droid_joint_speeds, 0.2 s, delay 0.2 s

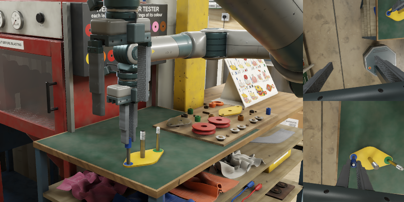R joints 88 -6 -90 72 -92 89 -95, 596 168 88, 1 0 -100, -11 -99 0, 18. L joints -10 116 23 126 118 -84 42, 408 418 282, 0 0 -100, 0 -100 0, 128. Torso joints 732. Base. Camera -68 985 474, 56 -79 -25, -81 -58 2

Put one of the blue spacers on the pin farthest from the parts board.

[-0.09, -0.02, -0.07, -0.06, -0.05, -0.07, -0.03, 0.77, 0.00, 0.00, 0.00, 0.00, 0.00, 0.00, 0.00, 0.00, 0.000, 0.000, 0.000, 0.00]
